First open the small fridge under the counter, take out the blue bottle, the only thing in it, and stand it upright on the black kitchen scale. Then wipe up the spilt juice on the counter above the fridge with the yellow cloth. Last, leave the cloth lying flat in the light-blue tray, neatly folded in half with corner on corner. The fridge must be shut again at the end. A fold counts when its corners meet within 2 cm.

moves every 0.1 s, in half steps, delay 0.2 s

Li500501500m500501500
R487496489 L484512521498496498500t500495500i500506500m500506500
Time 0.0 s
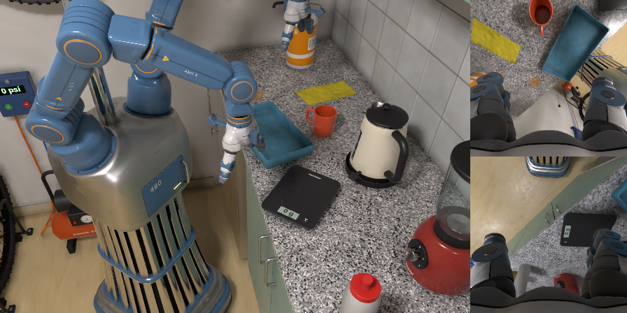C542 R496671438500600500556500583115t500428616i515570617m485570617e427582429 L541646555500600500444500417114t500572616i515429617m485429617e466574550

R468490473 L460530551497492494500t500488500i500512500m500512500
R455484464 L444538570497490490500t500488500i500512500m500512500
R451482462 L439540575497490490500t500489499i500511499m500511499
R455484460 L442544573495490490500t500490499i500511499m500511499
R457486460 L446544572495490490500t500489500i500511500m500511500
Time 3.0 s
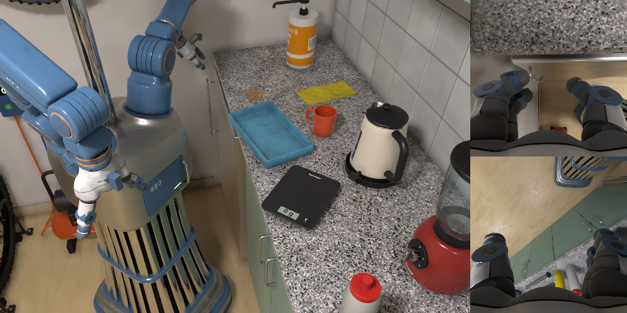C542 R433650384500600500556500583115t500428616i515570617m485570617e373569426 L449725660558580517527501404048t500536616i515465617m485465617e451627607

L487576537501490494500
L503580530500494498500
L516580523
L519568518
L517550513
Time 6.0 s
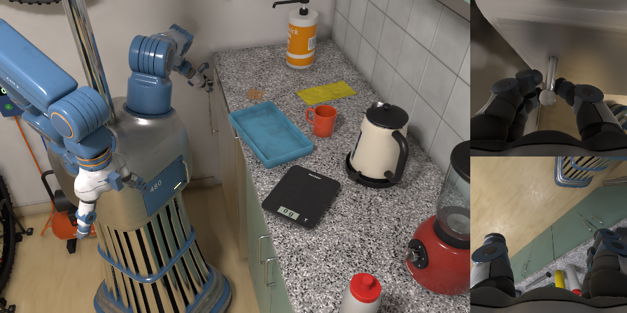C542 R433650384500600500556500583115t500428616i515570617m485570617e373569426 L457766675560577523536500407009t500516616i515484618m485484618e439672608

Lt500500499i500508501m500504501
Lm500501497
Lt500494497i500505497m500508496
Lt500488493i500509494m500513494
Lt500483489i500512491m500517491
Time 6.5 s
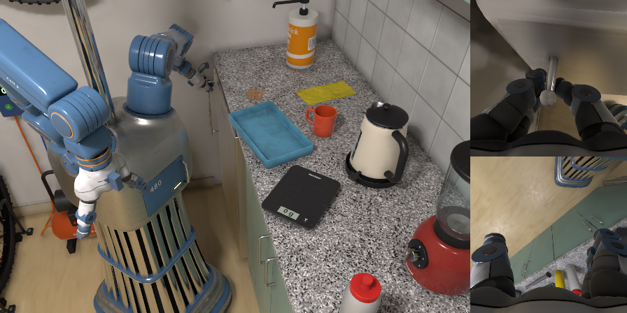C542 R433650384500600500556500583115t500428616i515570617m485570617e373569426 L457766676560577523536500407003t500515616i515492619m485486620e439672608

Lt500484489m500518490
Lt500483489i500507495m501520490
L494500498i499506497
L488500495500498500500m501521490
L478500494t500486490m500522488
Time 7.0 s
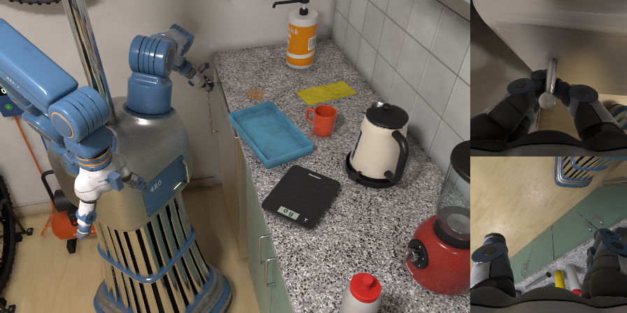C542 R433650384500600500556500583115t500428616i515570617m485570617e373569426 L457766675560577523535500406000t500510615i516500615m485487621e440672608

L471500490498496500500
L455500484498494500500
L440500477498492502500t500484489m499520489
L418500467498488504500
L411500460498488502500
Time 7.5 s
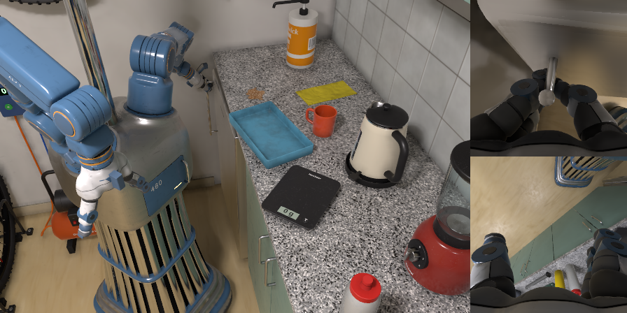C542 R433650384500600500556500583115t500428616i515570617m485570617e373569426 L453766674560576526539501408000t500511616i517500615m486488621e439669609

L421500459498488498500t500485489i499507495m500519489e478480504
L423500455498486498500
L418500447498484500500
L419500443498484500500e488496501
L421500439498484498500e502512498
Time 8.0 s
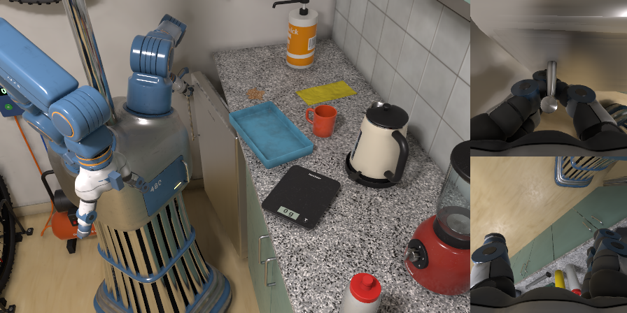C542 R433650384500600500556500583115t500428616i515570617m485570617e373569426 L429766663555577534552501414000t500509615i516501615m485490620e431663610

L427502438498484498500m501518490e502518496
L429500434498484500500e492516497
L432500430498486500500e490518495
L432500426498486498500e489522493
L436500424498484498500e487528493
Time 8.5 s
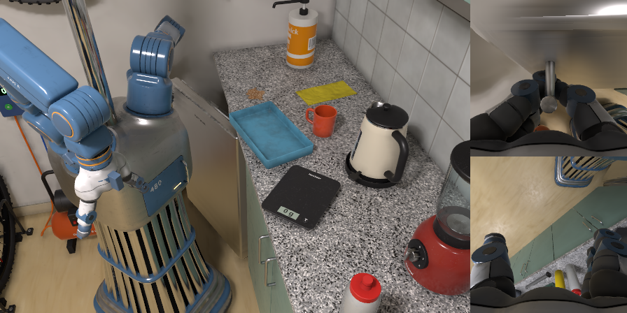C542 R433650384500600500556500583115t500428616i515570617m485570617e373569426 L408766647549576542564501424000t500509615i515501615m485490620e431666610

L440500421496484500500e485528493
L445500419498486500500e475522492
L447500417498486498500e477530488
L451500414498486498500m502518490e479536486
L455500412498486498500e471530486
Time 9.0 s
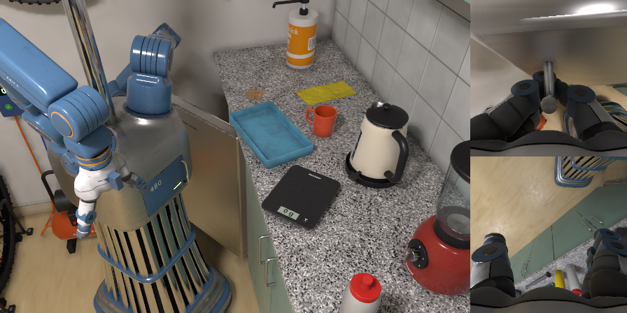C542 R433650384500600500556500583115t500428616i515570617m485570617e373569426 L390766626542576549576501435000t500509615i515500615m485490620e426673607

L457500410498486498500e463524485
L462500408498484498500
L466500407498484500500
L470500407498486500500e464532477
L474500405498486498500e474548470
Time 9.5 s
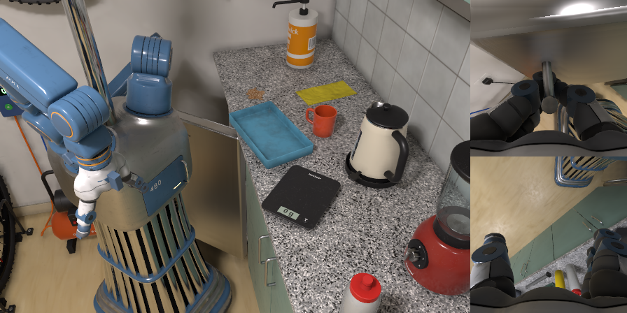C542 R433650384500600500556500583115t500428616i515570617m485570617e373569426 L378766603533577555585501447000t500509615i515500615m486491620e416680603

L479500414498488498500t499484489i501508494m500517490e485552469
L486500431500490498500e490546471
L492500451500494500500e494534477
L497500466498496500500e497522484
L498500482e499514490
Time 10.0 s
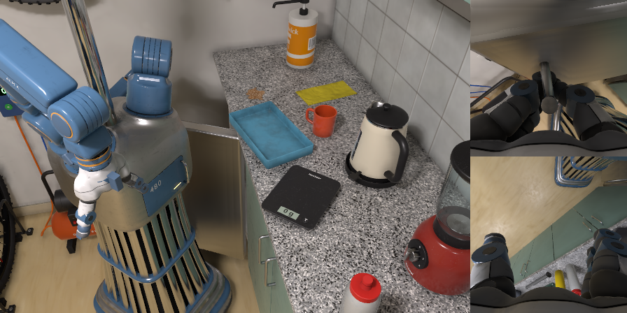C542 R433650384500600500556500583115t500428616i515570617m485570617e373569426 L372766582527576559591501458000t500508615i514500615m486490620e411692596

L501500492
Lt499485488i502509493
hold
Lt499486489i502509494m500516491
L500500498500504498500t500493495i501504497m500508496
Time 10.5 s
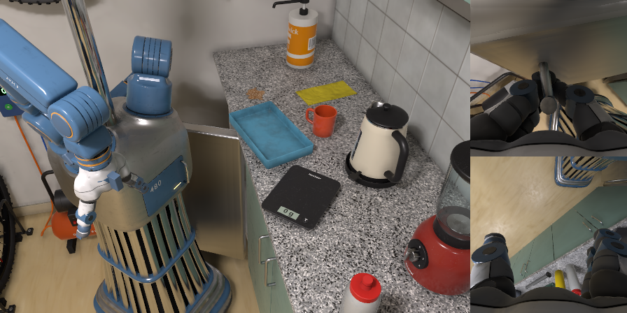C542 R433650384500600500556500583115t500428616i515570617m485570617e373569426 L372766580526577559591501459000t500508615i515500615m486490620e411693595

L500500498500508498500t500501500i500499500m500499500
L500500500498510500500t500501500m500498499
L502500502498510502500t500501499i500498501m500497497
L502498500498508502500t500501500i500497502m499500496
L502494498496506502500t500502499i500495502m499494499e499492506
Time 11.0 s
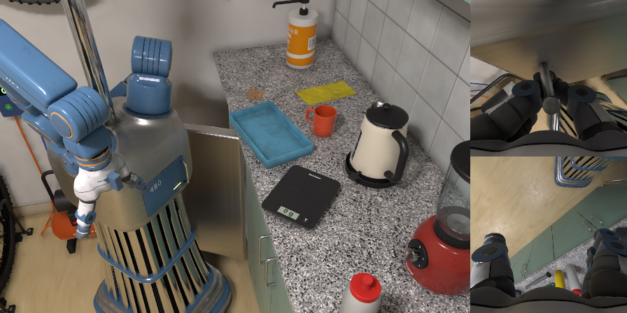C542 R433650384500600500556500583115t500428616i515570617m485570617e373569426 L371766580530577556588500453000t500511616i515500615m487489620e411694594

L497486488494506505500t500509499i500487502m499488498
L490474473491506507500t500515499i501473496m498482498
L487456469487508509500t500520499i501467494m499479500e497482510
L486436475485510509500t500521498i501463494m499482500e498468520
L493420487485512509500t500520500i501467496m500482501e505452531
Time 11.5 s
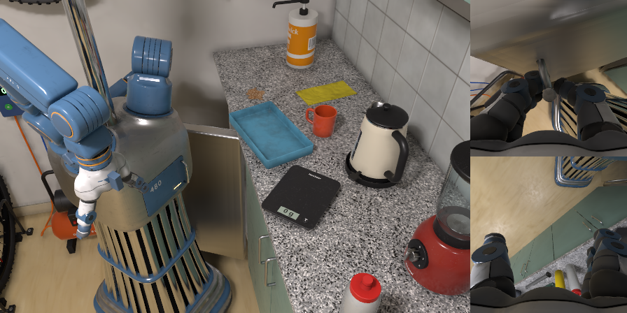C542 R433650384500600500556500583115t500428616i515570617m485570617e373569426 L370760575529583548585500448022t500524616i514482615m485475617e411692596

L502408502485516511500t500518500i500479502m500481500e519442538
L516410523487518507500t500518501i500486504m500480500e533428543
L530422545492520503500e545424542
L543442562498522498500t500509500i500495502m500492499e551420538
L552462573502522494500i500497501e556432529
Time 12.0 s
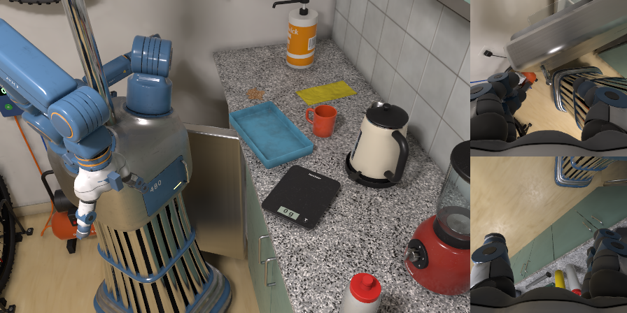C542 R433650384500600500556500583115t500428616i515570617m485570617e373569426 L372737579528590534577500436077t500550616i515450616m485450618e418674606

L556472579505520492500e554428523
L557476581505518490500e551430516
L557476581505520490500
L557476581507520491500
L557476581507520491500
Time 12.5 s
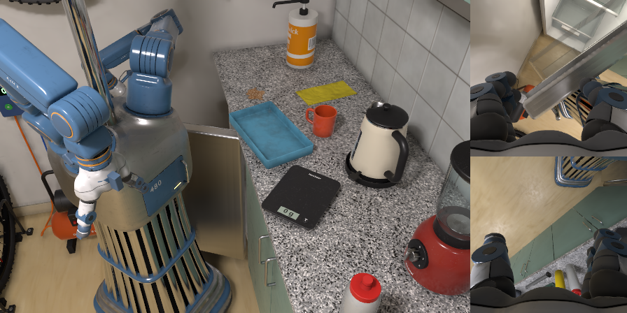C542 R433650384500600500556500583115t500428616i515570617m485570617e373569426 L388728600541586530562497422084t500554616i515447617m485447617e434656611

L556476579507518493500
L556474579507518493500e545472496
L555474581507520491500e539474495
L558476579505520490500e533478495
L558476579505518490500e516458495
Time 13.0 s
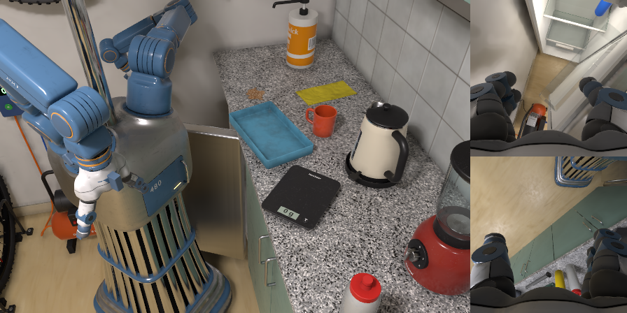C542 R433650384500600500556500583115t500428616i515570617m485570617e373569426 L405721622553581526546498411084t500554616i515447617m485447617e446646611

L558476573507520489500e504452496
L561474567507524485500e500474498
L560476553506526480500e498494500
L557480537502526478500e490494501
L554482525502526476500e480490502
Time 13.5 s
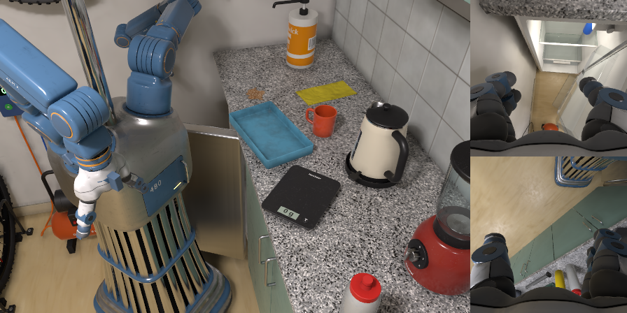C542 R433650384500600500556500583115t500428616i515570617m485570617e373569426 L422715641568572516525497403084t500554616i515447617m485447617e449639610

L549480516502526476500e476494504
L545482510500524476500e478502504
L544484506500524474500e472500504
L544486502500524474500e472502504
L542486500500524474500e472506504
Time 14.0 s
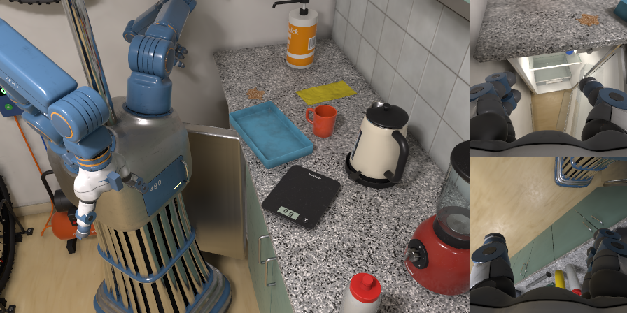C542 R433650384500600500556500583115t500428616i515570617m485570617e373569426 L436710645584553497500494400084t500554616i515447617m485447617e443637611

L542486498498524474500e476514504
L542486500498524476500e484518503
L542486500500524476500e482518502
L542488498500524474500e474522504
L536488497498522478500e474518502
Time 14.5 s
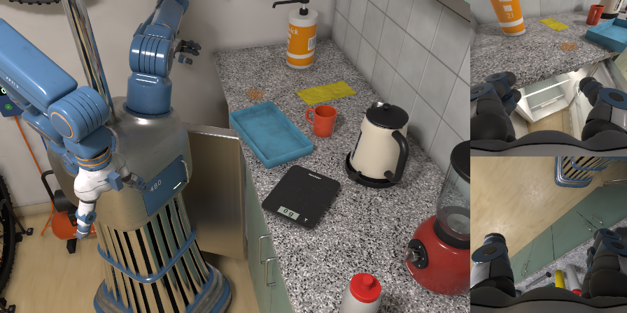C542 R433650384500600500556500583115t500428616i515570617m485570617e373569426 L448706645591532475475496403084t500554616i515447617m485447617e437641612

L526490500499516484500e474510500
L516494501501508490500e482506500
hold
hold
L500500500500500500500
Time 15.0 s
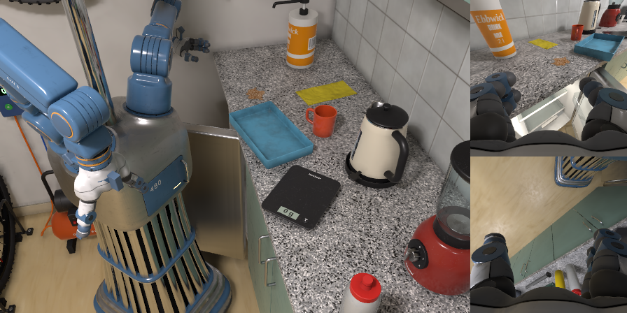C542 R433650384500600500556500583115t500428616i515570617m485570617e373569426 L454704645591519463462500407084t500554616i515447617m485447617e431644612

R500502500 L500502500
R500508500e498512502 L500510500e500510500
R500518500e498524502 L500518500e500520500
R500526500e498530502 L500526500e500528500
R500534500e500534500 L500534500e500534500
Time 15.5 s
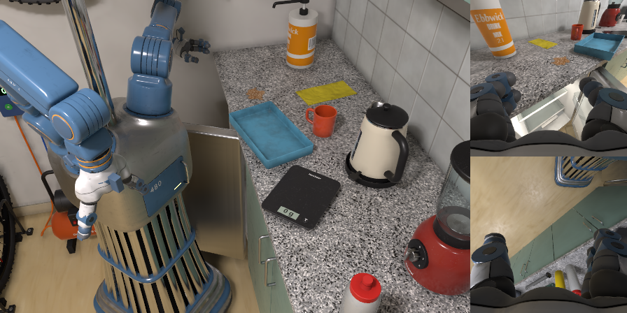C542 R433652384500600500556500583115t500428616i515570617m485570617e373571426 L454707644591519463462500407084t500554616i515447617m485447617e431646612

R500544500e500538498 L500544500e498544500
R500550500e502540498 L500550500e498550500
R500544500e502540500 L500544500e498544500
R500540500e500540500 L500540500e500540500
R500540500e500540500 L500540500e500540500
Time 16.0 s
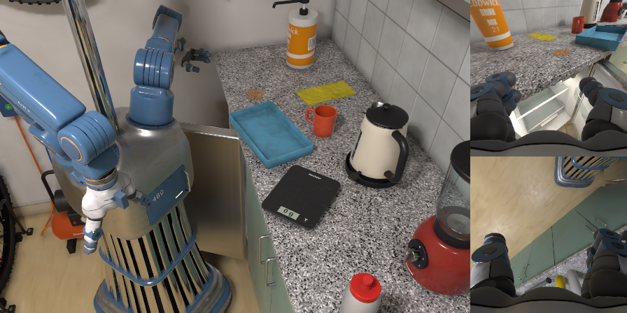C542 R433664384500600500556500583115t500428616i515570617m485570617e374582426 L454719644591519463462500407084t500554616i515447617m485447617e431658612

R498542500e500540500 L500540500e500540500
R500538500e498540500 L500536500e500538500
R500538500e500540500 L500538500e500540500
R500538500e500540502 L500538500e500538500
R500538500e500540500 L500540500e500540500
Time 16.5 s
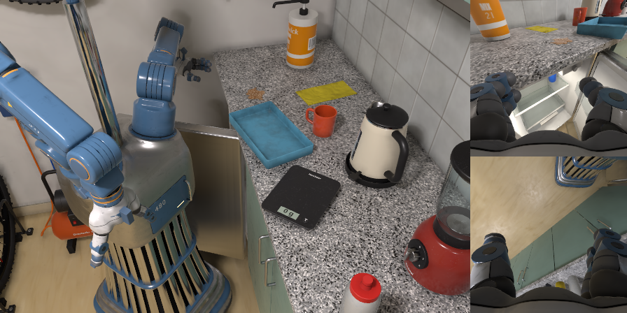C542 R433676384500600500556500583115t500428616i515570617m485570617e374593425 L454730644591519463462500407084t500554616i515447617m485447617e431669612

R500538500e498540500 L500538500e500540500
R500540500e500540500 L500540500e500540500
R500542500e500540500 L500542500e500542500
R500540500e500540500 L500538500e500540500
R500538500e500540500 L500538500e500540500
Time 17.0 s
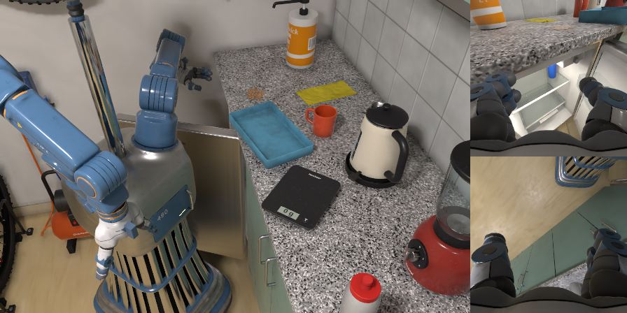C542 R433687384500600500556500583115t500428616i515570617m485570617e374604425 L454741644591519463462500407084t500554616i515447617m485447617e431681612

R500538500e500540500 L500540500e500540500
R500540500e500540500 L500540500e500540500
R500538500e500540500 L500538500e500538500
R500538500e500540500 L500538500e500540500
R500538500e500540502 L500538500e500540500
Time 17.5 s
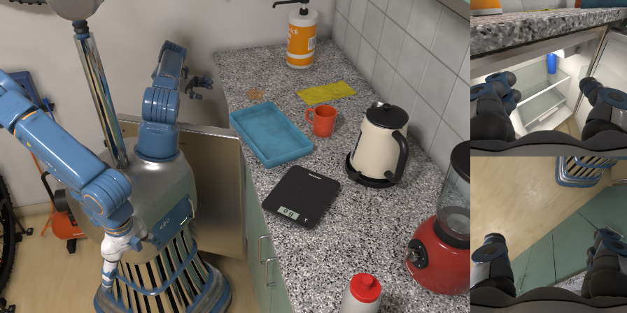C542 R433698384500600500556500583115t500428616i515570617m485570617e374616425 L454752644591519463462500407084t500554616i515447617m485447617e431692612

R500542500e500540500 L500540500e500542500
R500540500e500540500 L500540500e500540500
R498538500e498540500 L500538500e500538500
R500530500e496540502 L500530500e502532500
R500522500e496534504 L500522500e502524500
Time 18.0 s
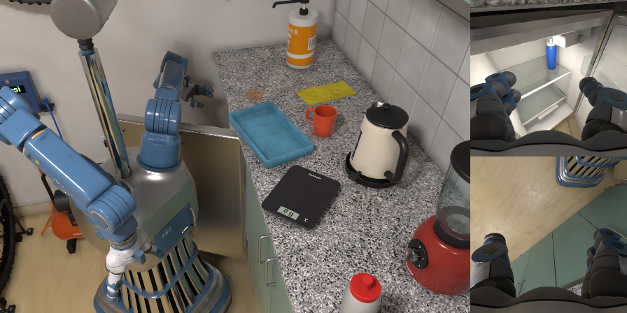C542 R433709384500600500556500583115t500428616i515570617m485570617e374627426 L454764644591519463462500407084t500554616i515447617m485447617e431703612

R500512500e498518502 L500514500
hold
hold
hold
hold
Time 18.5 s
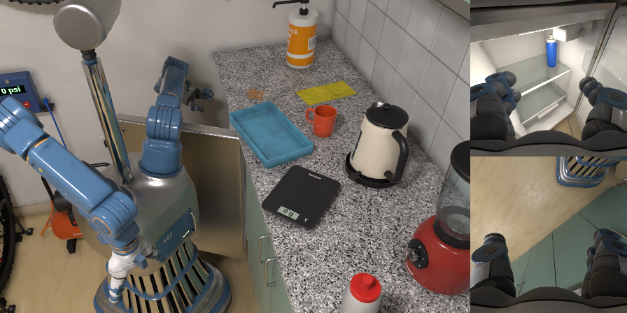C542 R433712384500600500556500583115t500428616i515570617m485570617e373632426 L454767645591519463462500407084t500554616i515447617m485447617e431706612

R500502500
hold
L506508497
L521522494498500500500
L539540489498498498500e508516499
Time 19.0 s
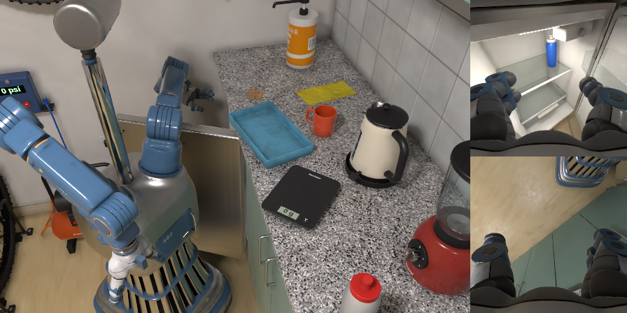C542 R433712384500600500556500583115t500428616i515570617m485570617e373632426 L455767644591519463462500407084t500554616i515447617m485447617e432706612

L558556483498498498500e504524502
L574566476496498498500e506528501
L591574468496498498500e514534499
L608578457496498498500e516536497
L621574448498498498500e520538498
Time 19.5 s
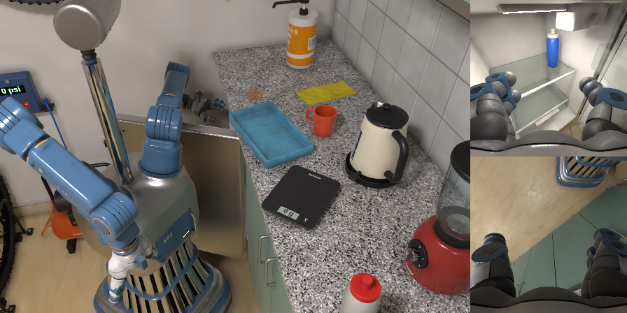C542 R433712384500600500556500583115t500428616i515570617m485570617e373632426 L472784638592516464464498407084t500554616i515447617m485447617e434714612

L629566441498498498500e522538496
L636554435498498496500e523540494
L636540433498498496500e521538492
L632526431e521538494
L624512438500498496500e519530490
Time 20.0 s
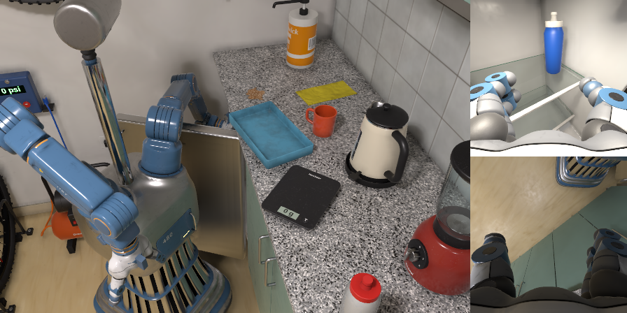C542 R433712384500600500556500583115t500428616i515570617m485570617e373632426 L509800620593511465465497406084t500554616i515447617m485447617e440725610

L611500445502498496500e517530491
L596490454502498496500e513522491
L577486462e511518493
L561486471502498498500e508514495
L544488482502498498500e504510496
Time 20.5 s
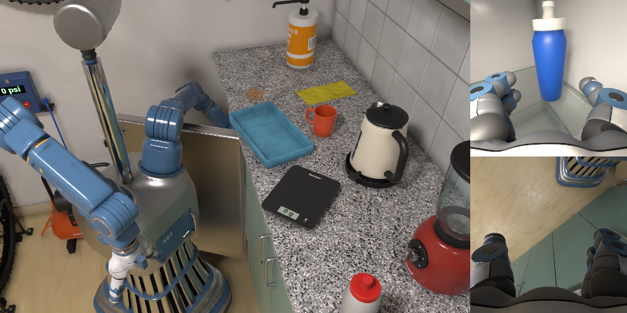C542 R433712384500600500556500583115t500428616i515570617m485570617e373631426 L538800605594508466466499406084t500554616i515447617m485447617e445733607

L525492490
L508496497500498500500
hold
hold
hold
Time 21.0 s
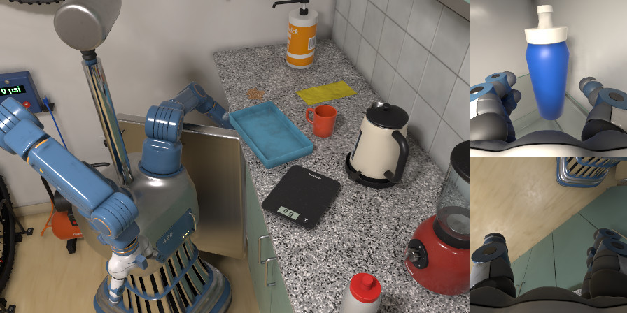C542 R433712384500600500556500583115t500428616i515570617m485570617e373632426 L544798602594508468468500405084t500554616i515447617m485447617e446734607

L514502495
L529502490
L533504489
L533504491
L533504491
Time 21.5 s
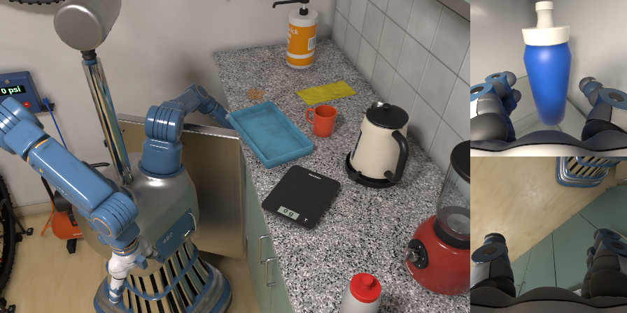C542 R433712384500600500556500583115t500428616i515570617m485570617e373632426 L549799601594508468468500405084t500554616i515447617m485447617e449736606

L531504489
L525502492
L519500494
hold
L502500498
